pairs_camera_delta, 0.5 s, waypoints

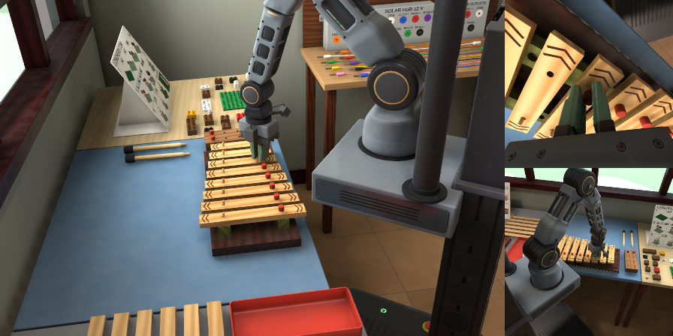R 22 -40 1452, 5 86 51, 80 27 -53, 12. Base. Camera 805, -5 -86 -52

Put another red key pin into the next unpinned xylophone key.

position x=+0 y=+3 z=+2 rotation rx=+0.2 ry=+0.2 rz=-0.3 grip=+14 | base forward=+0 left=+0 turn_left=+0.0
